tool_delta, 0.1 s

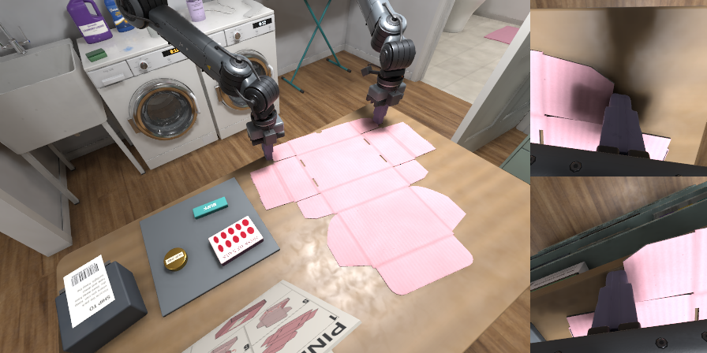R -42 544 550, -1 100 0, 94 1 34, 0. L 323 542 680, 1 100 0, 94 0 34, 0. Base. Camera 1418, -7 76 65, 100 9 0

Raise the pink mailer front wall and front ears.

R498499499499500488501 L540494500501500488501 B500500500
